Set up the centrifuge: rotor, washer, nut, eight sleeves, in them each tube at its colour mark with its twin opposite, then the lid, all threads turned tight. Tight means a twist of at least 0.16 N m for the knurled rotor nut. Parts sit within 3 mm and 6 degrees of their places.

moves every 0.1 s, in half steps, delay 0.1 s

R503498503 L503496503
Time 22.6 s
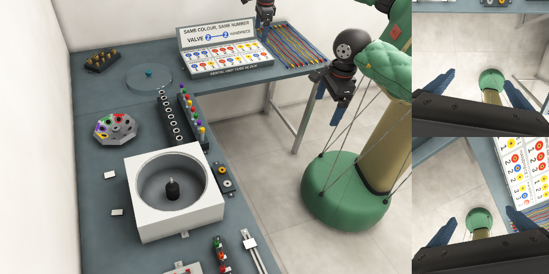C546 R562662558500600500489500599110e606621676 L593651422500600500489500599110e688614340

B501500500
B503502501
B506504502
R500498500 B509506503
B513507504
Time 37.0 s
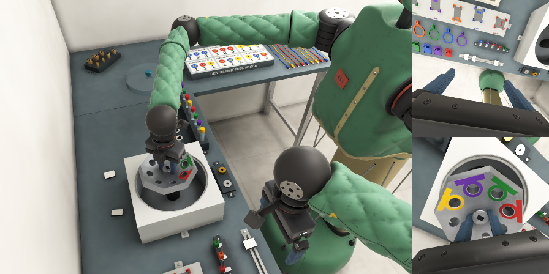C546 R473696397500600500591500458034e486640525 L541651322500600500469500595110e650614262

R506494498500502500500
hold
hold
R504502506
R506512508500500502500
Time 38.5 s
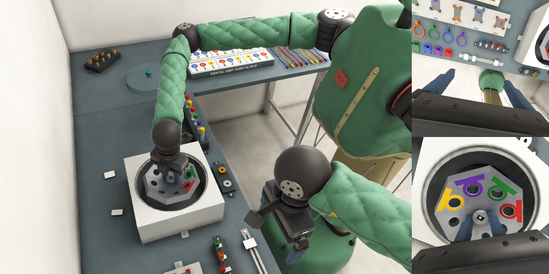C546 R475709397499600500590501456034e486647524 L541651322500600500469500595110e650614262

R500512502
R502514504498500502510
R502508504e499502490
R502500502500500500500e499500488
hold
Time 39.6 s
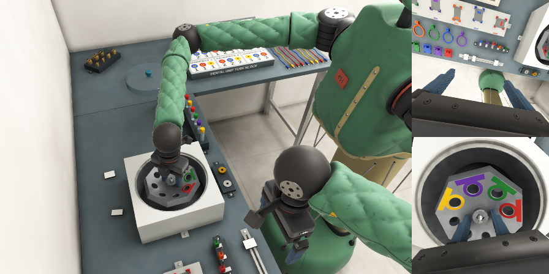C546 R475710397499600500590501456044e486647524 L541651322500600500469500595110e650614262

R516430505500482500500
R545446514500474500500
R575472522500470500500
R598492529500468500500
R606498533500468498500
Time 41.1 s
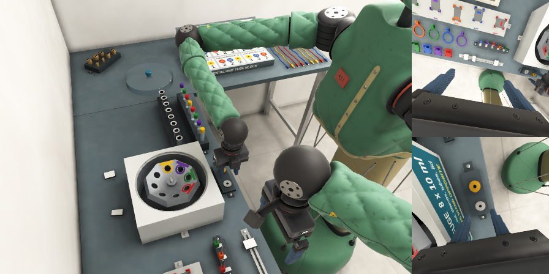C546 R524721411500600500595500531044e488653531 L541651322500600500469500595110e650614262

R500520502
R502506502
hold
hold
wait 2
R500504502
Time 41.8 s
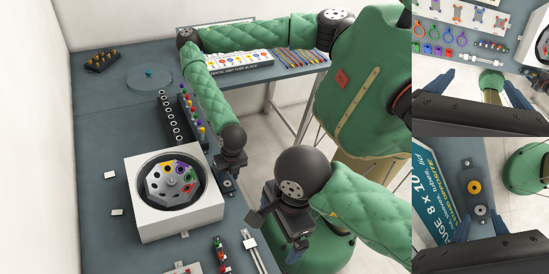C546 R524726411500600500595500532044e488655531 L541651322500600500469500595110e650614262

R502514502
R502522504
R500526504
R500524504
R502518502
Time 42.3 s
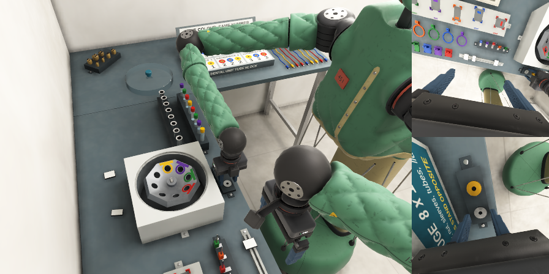C546 R524731411500600500595500532044e489659531 L541651322500600500468500595110e650614262

R502508502
R502502502
hold
R502496502500500500460
R502496502500500500460
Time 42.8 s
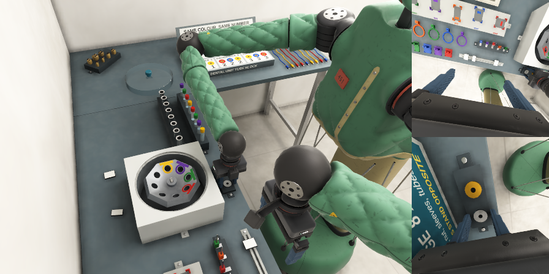C546 R524733411500600500595500532044e489659531 L541651322500600500469500595110e650614262

R500498502500500500460
R500498502
hold
hold
R502484502
R502468502
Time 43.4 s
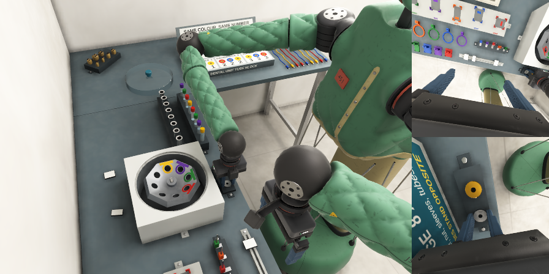C546 R524733411500600500595500532028e489659530 L541651322500600500469500595110e650614262

R502440502
R502416502
R500398502
R498390502e492444494
R482402499e492442498
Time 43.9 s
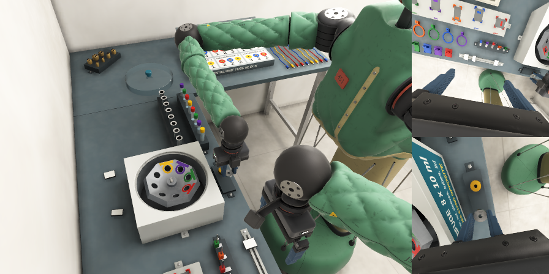C546 R524713411500600500595500532028e488651531 L541651322500600500469500595110e650614262

R462424492e494454498
R435456483
R415486478
R405504475
R403506475
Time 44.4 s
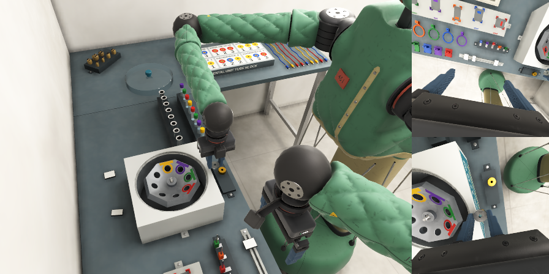C546 R509701407500600500595500532028e486641531 L541651322500600500468500595110e650614262

R403506475
R405506477
R407506477
R413506478
R433504483
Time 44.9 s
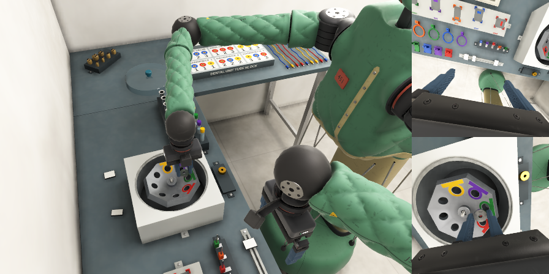C546 R483703399501600500595499532028e486642527 L541651322500600500468500595110e650614262

R455502490
R480500497
R494498500
hold
hold
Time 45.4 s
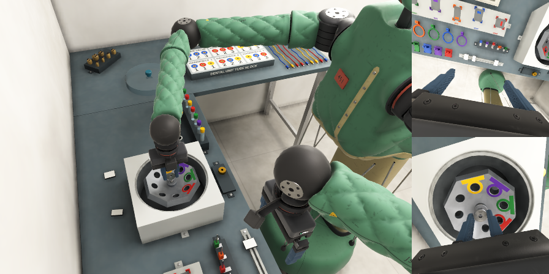C546 R475704397500600500595500532028e486642524 L541651322500600500469500595110e650614262

R502504504
R502510504
R502514504
R502512502e499504488
R502514502e499504488
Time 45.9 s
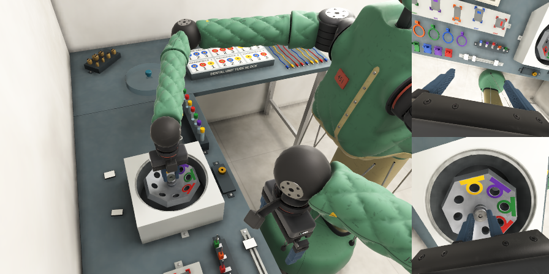C546 R475707397500600500595500532028e486643524 L541651322500600500468500595110e650614262

R502510502500500500510e499508486
R502506502e501516490
Re499508488
hold
hold
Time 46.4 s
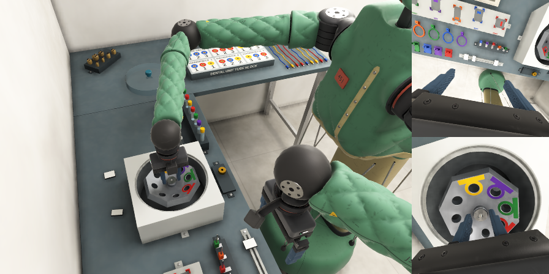C546 R475709397500600500595500532038e486643523 L541651322500600500469500595110e650614262

hold
hold
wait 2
R502484502
R504468504500500500505
R513452509
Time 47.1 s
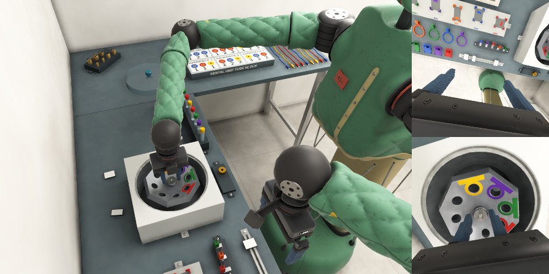C546 R475707397500600500595500532038e486642523 L541651322500600500469500595110e650615262

R527448519
R554462535
R577484550
R589498557
R589500557
